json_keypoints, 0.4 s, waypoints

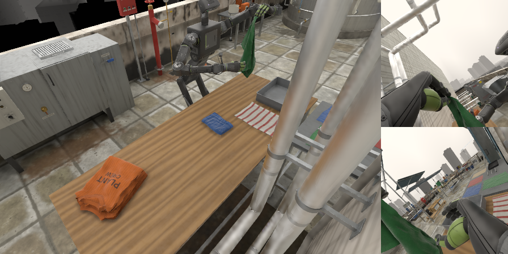R 497 -98 330, -15 97 -17, 98 17 12, 49, tips 15 15 124, 21 79 126, 4 79 126, -13 79 122, -28 81 110. L 447 126 616, -16 -87 -46, 7 46 -89, 0, tips 14 -39 125, 22 -51 126, 4 -52 126, -12 -47 122, -28 -49 109. Base. Camera 1356 -1458 1113, -54 49 -68, 70 71 -4
{"right": {"points": [514.7, -214.9, 350.6, 462.8, -104.0, 326.0, 530.5, -92.0, 334.6], "thumb": [14.5, 14.9, 124.4], "index": [21.2, 78.9, 125.5], "middle": [4.1, 79.5, 125.7], "ring": [-12.6, 79.5, 121.8], "little": [-27.8, 81.3, 109.5]}, "left": {"points": [466.6, 231.1, 671.5, 447.8, 131.0, 607.2, 446.3, 121.9, 624.9], "thumb": [13.8, -38.8, 125.3], "index": [22.5, -50.8, 125.8], "middle": [4.0, -52.3, 126.0], "ring": [-12.4, -47.2, 121.9], "little": [-27.9, -49.0, 109.3]}, "base": [0.0, 0.0, 0.000]}

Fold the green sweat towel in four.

{"right": {"points": [523.1, -214.3, 355.3, 464.4, -106.4, 332.5, 531.3, -90.5, 341.1], "thumb": [14.6, 14.9, 124.4], "index": [21.2, 79.1, 125.6], "middle": [4.1, 79.6, 125.6], "ring": [-12.5, 78.8, 121.9], "little": [-27.8, 81.5, 109.5]}, "left": {"points": [476.4, 226.5, 674.6, 442.5, 130.1, 610.9, 439.7, 121.4, 628.7], "thumb": [18.8, -74.1, 107.8], "index": [18.7, -31.7, 117.0], "middle": [4.8, -41.1, 120.3], "ring": [-12.4, -48.0, 121.8], "little": [-27.8, -49.8, 109.3]}, "base": [0.1, -0.2, 0.000]}
